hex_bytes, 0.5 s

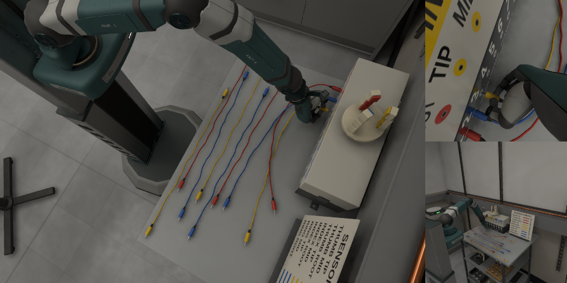R 243 908 398, 76 54 35, -29 77 -57, 2, tips 19 34 106, 19 56 109, 7 46 62. Base. Camera 945, -13 94 31, 99 13 0

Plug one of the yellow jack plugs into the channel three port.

8087FD7FD81382780BFFF8168687B781978E7B0800800800800800800
